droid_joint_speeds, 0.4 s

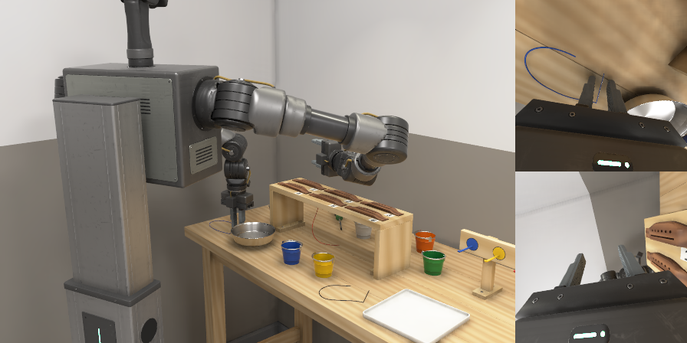R joints 67 56 -105 95 28 16 -16, 627 -227 292, 61 80 0, 0 0 -100, 60. L joints 79 -7 -129 58 -52 9 -26, 552 36 17, 0 0 -100, -13 -99 0, 22. Torso joints 842. Base. Camera -1047 -924 726, 85 46 -27, 48 -88 -2

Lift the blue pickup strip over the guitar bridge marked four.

[0.00, 0.00, 0.00, 0.00, 0.00, 0.00, 0.00, 0.45, -0.04, -0.02, -0.02, -0.06, 0.02, 0.01, -0.02, 0.80, 0.000, 0.000, 0.000, 0.000]
